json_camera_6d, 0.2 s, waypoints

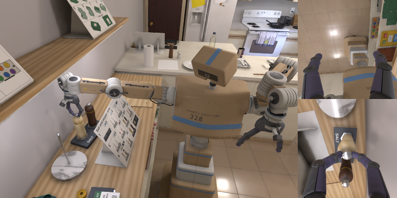R -437 92 1080, -1 83 56, -94 -19 27, 19, tips 0 -19 146, 0 17 147. L 442 190 722, 0 83 56, -98 -12 16, 126, tips 0 75 146, 0 -74 147. Base. Camera 902, 1 -83 -56
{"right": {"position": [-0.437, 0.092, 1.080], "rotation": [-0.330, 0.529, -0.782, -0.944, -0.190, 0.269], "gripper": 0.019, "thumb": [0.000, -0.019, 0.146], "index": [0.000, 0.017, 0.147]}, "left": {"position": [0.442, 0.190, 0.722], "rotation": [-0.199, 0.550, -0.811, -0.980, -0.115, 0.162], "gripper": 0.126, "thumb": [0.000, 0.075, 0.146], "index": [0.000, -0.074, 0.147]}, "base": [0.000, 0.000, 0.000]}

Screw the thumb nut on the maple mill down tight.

{"right": {"position": [-0.436, 0.092, 1.080], "rotation": [-0.267, 0.541, -0.797, -0.964, -0.154, 0.218], "gripper": 0.025, "thumb": [0.000, -0.023, 0.146], "index": [0.000, 0.021, 0.147]}, "left": {"position": [0.441, 0.190, 0.722], "rotation": [-0.199, 0.550, -0.811, -0.980, -0.115, 0.163], "gripper": 0.126, "thumb": [0.000, 0.075, 0.146], "index": [0.000, -0.074, 0.147]}, "base": [0.000, 0.000, 0.000]}
